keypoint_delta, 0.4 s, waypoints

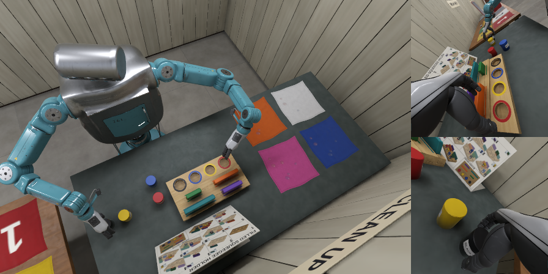R -400 1170 71, 0 100 0, 62 0 -78, 75, tips 15 2 125, 21 92 125, 4 92 125. L 178 1042 419, 0 100 0, 52 1 85, 75, tips 15 -2 124, 21 -92 125, 4 -92 126. Base. Camera 2016, 5 91 42, 100 -6 0

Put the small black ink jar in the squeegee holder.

R500499500506500493494500508t500504500i500495500m500495500 L500501500503499505498500497t500500500i500500500m500500500 B500500500
